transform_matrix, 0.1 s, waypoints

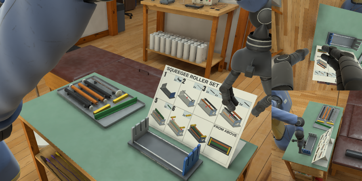R 557 -780 1145, 0 0 -100, 0 100 0, 40, tips 0 -37 177, 15 25 178, -15 25 178. Base. Camera -95 -859 1548, 70 49 -51, 57 -82 -1
matrix: -1.000 0.000 -0.002 0.557 0.000 1.000 0.002 -0.780 0.002 0.002 -1.000 1.145; gripper: 0.040; thumb: 0.000 -0.037 0.177; index: 0.015 0.025 0.178; middle: -0.015 0.025 0.178
base: 0.000 0.000 0.000

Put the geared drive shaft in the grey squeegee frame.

matrix: -1.000 0.000 -0.001 0.557 0.000 1.000 0.001 -0.783 0.001 0.001 -1.000 1.144; gripper: 0.026; thumb: 0.000 -0.028 0.176; index: 0.015 0.020 0.177; middle: -0.015 0.020 0.177
base: 0.000 0.007 0.013
